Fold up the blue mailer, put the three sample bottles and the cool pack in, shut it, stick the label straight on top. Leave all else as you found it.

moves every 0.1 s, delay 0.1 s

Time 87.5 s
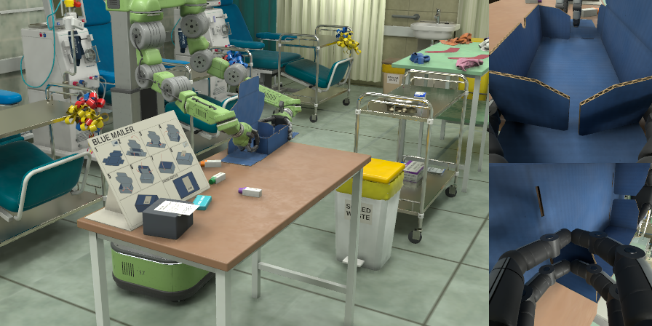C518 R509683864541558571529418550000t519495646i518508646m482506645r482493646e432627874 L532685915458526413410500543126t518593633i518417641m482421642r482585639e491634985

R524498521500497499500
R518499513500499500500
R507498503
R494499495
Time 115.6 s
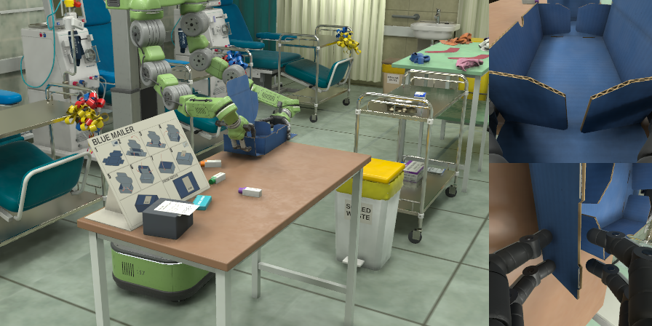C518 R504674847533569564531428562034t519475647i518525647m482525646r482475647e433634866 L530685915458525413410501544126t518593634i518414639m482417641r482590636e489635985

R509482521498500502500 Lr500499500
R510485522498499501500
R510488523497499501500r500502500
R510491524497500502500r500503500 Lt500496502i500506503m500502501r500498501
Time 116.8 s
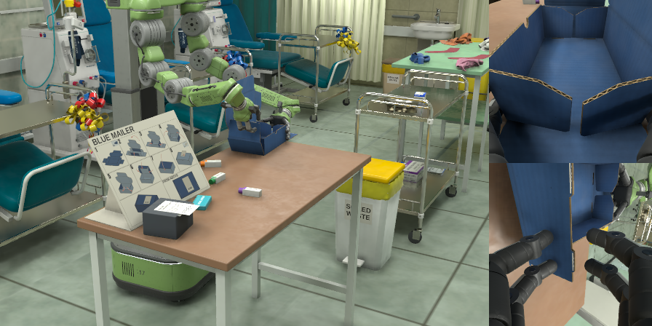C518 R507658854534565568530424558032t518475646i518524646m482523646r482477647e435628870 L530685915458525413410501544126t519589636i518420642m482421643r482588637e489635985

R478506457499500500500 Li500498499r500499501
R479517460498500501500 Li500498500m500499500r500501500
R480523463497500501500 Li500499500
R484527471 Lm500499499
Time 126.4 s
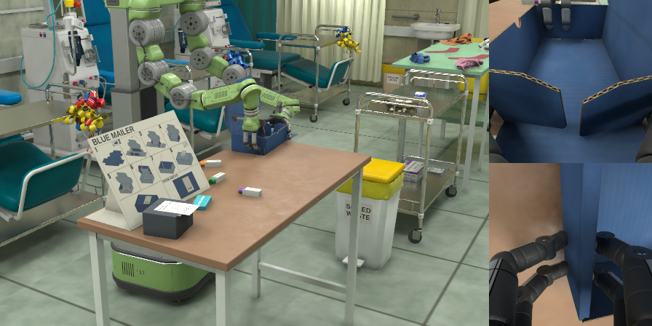C518 R512686863511598519543478587003t518493643i518512642m482511642r482492643e439638886 L529685915457525413410501544126t519588638i518411637m482411637r482588638e489635985

Lt500494503
R499513502499500502500 Lm500504502r500495503
Li500506503
hold
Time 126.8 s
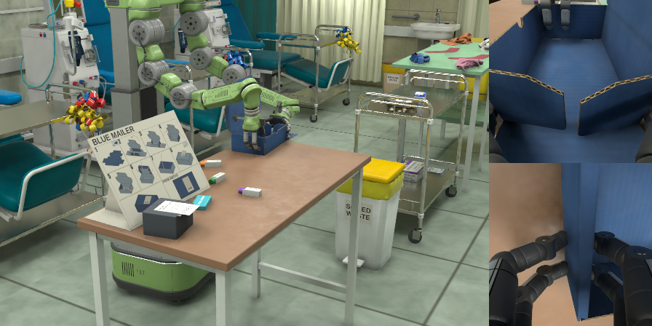C518 R512686863510598516543481588003t518493643i518512642m482511642r482492643e439639887 L529685915457525413410501544126t519585639i518415639m482417640r482586639e489635985

Lr500495503
L501501499
hold
Lm500504502r500494503
Lt500496502i500506503m500506502r500493503
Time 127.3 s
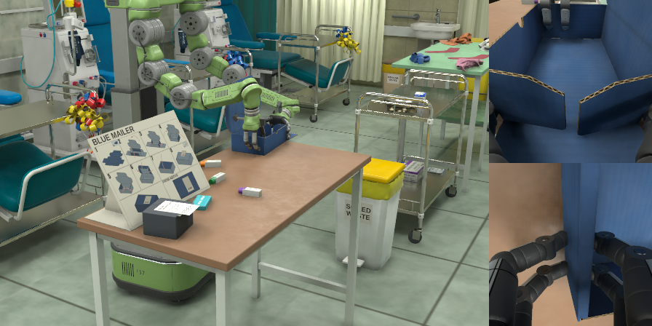C518 R512686863510598516543481588003t518493643i518512642m482511642r482492643e439639887 L529685915457525413410501544126t519584639i518415639m482417640r482585639e489635985

Li500507504m500507503r500492504
L501501499t500494502i500509504m500508503r500490504
Lt500494503i500509505m500509504r500489505
Lt500493503i500510504m500511504r500488505
Lt500493504i500510505m500512505r500486506
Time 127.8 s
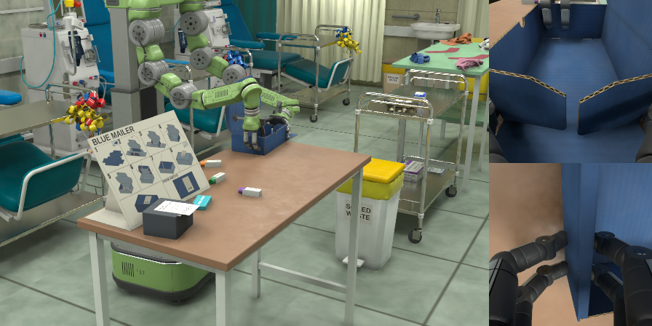C518 R512686863510598516543481588003t518493643i518512642m482511642r482492643e439639887 L529685915458525413410501544126t519583640i518417640m482419641r482584640e489635985

Lt500495502i500506503m500508503r500491504
L500500497t500499501i500500501m500501501r500498501
Lt500501499i500498499m500499499r500501499
L500500497t500502499i500498499m500498499r500502499
Lt500502498i500498498m500498498r500502498
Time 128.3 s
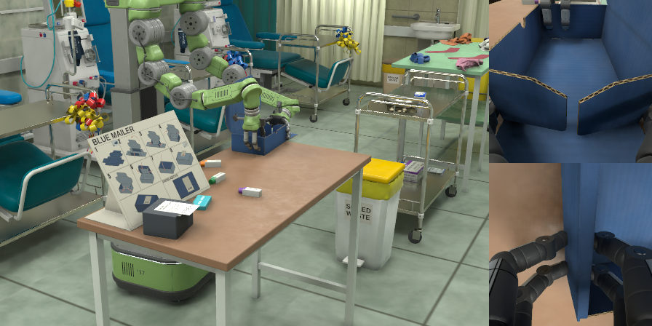C518 R512686863509598516543481588003t518493643i518512642m482511642r482492643e439639887 L529685915458525413410501544126t519584640i518416640m482418641r482585639e489635985

Lt500502498i500498498m500497498r500502498
Lt500503497i500497497m500496497r500503497
Li500497498m500497498r500503498
Lt500503498i500496498m500496498r500503498
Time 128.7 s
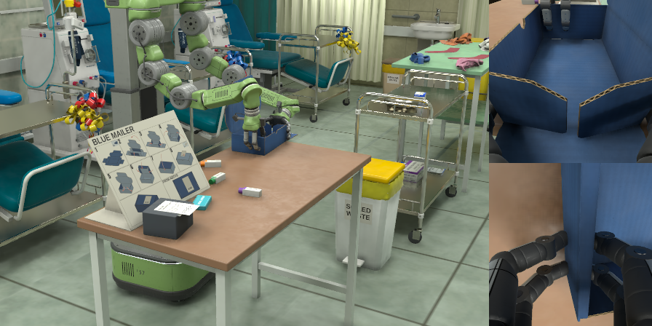C518 R512686863510598517543481588003t518493643i518512642m482511642r482492643e439639887 L529685915458525413410501544126t519587637i518414638m482415638r482588637e489635985

Lt500504499i500496498m500495498r500503499
L502500502t500504499i500496498m500495498r500503499
L506499510t500503499m500496498
L509498517i500498499m500497498
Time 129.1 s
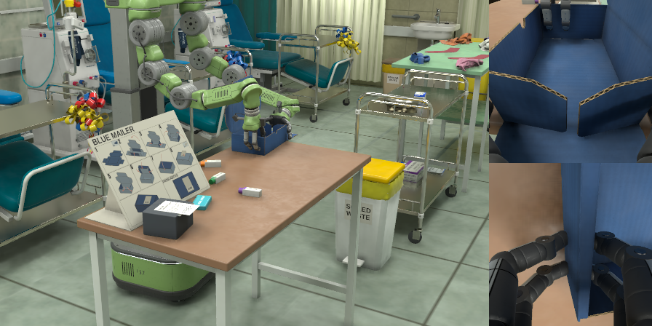C518 R512686863510598517543481588003t518493643i518512642m482511642r482492643e439639887 L530685915458525413410501544126t519592635i518409635m482409636r482592635e489635985

L511498520
L510499518i500499499
L506499510r500501500
hold
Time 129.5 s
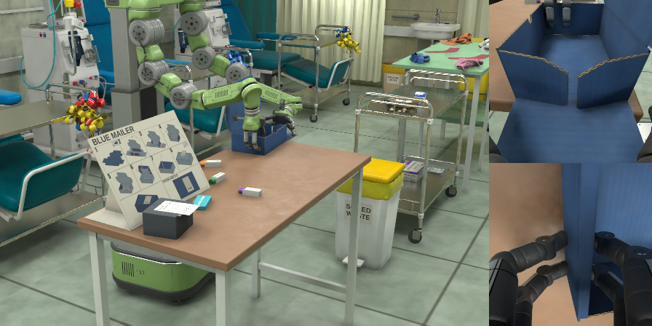C518 R512686863509598516543481588003t518493643i518512642m482511642r482492643e439639887 L534684923458525413410501544126t519593634i518408634m482407634r482593634e492634988

hold
L500501499
hold
L501501499
L502502499
hold
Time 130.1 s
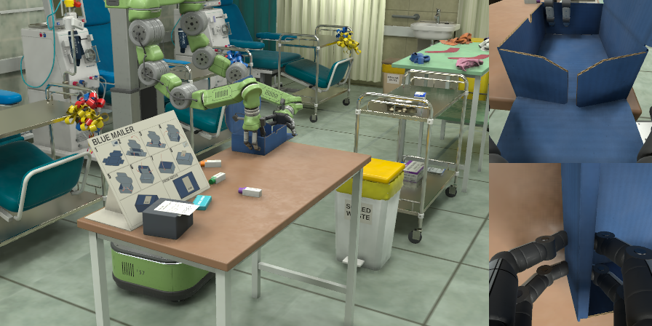C518 R512686863510598516543481588003t518493643i518512642m482511642r482492643e439639887 L534684924458525413410501544126t519593634i518408635m482407634r482594634e493633988

hold
L501500501t500499501i500500501m500501501r500501499
L506498511503500499500t500493505i500506505m500507505r500495503
L511495521506500497500t500488509i500512509m500512509r500490507
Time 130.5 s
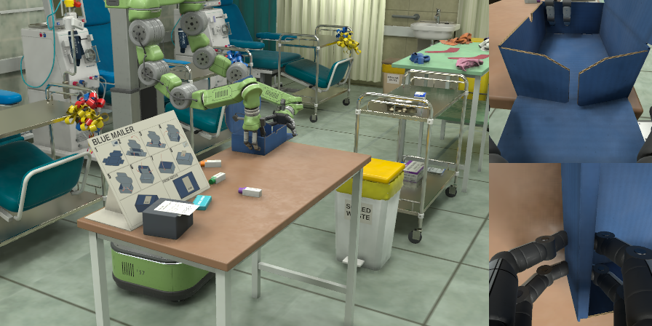C518 R512686863510598517543481588003t518493643i518512642m482511642r482492643e439639887 L534684924458525413410501544126t519593634i518408634m482407634r482594634e493633988

L513493524506501494500t500488508m500512508r500489507
L512493523504504490500t500489507i500513508m500513508r500489507
L510493518499507485500t500490505i500514506m500513506r500487508
L508493514495510480500t500492504i500514504m500512504r500488506
